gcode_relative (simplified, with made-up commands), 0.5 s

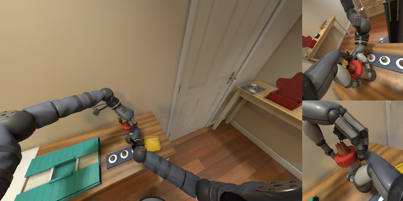R 535 58 970, 57 66 -49, 77 -64 4, 23, tips 15 25 123, 24 61 124, 7 66 125, -10 44 55, -22 42 51. L 526 45 1044, 0 0 -100, 57 82 0, 66, tips 15 -6 125, 24 -87 126, 7 -87 126, -10 -40 66, -21 -39 60. Base. Camera 133 -17 1562, 74 -16 -65, -21 -98 0

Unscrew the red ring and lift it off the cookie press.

T1 G91 G1 X0.0 Y0.0 Z0.0 A0.0 B0.0 C0.0 S8.0
T2 G91 G1 X-1.0 Y-0.4 Z0.0 A-0.3 B0.3 C-54.5 S57.7
T2 M100 (thumb) 0.1 -3.8 0.0
T2 M100 (index) -0.1 4.4 0.0
T2 M100 (middle) 0.0 4.8 0.0
